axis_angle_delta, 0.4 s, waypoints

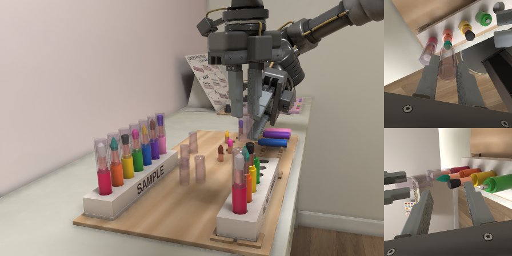R 424 8 163, 31 85 -42, 10 -47 -88, 42. L 440 95 211, 0 0 -100, -77 -64 0, 23. Base. Camera 424 650 315, 18 -95 -24, -98 -18 -4

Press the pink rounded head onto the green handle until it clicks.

right position: 0.6 -2.3 -0.6; rotation: -0.09 0.88 -0.46 12.9
left position: 0.0 0.0 0.0; rotation: 0.60 -0.73 0.32 0.1; gripper: 2.0
base: 0.0 0.0 0.0
